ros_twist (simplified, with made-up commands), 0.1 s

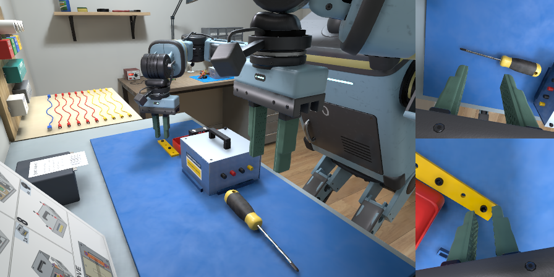R 522 -287 42, 0 0 -100, 74 -67 0, 19. L 544 220 199, 0 0 -100, 0 -100 0, 40. Base. Camera 773 461 365, -44 -80 -40, -87 49 -1

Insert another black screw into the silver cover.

right_twist: {linear: {x: 0.006, y: 0.004, z: -0.045}, angular: {x: 0.00, y: 0.00, z: 0.00}}
right_gripper: {position: 0.019}
left_twist: {linear: {x: 0.000, y: 0.000, z: 0.000}, angular: {x: 0.00, y: 0.00, z: 0.00}}
left_gripper: {position: 0.040}
cmd_vel: {linear: {x: 0.000, y: 0.000}, angular: {z: 0.00}}
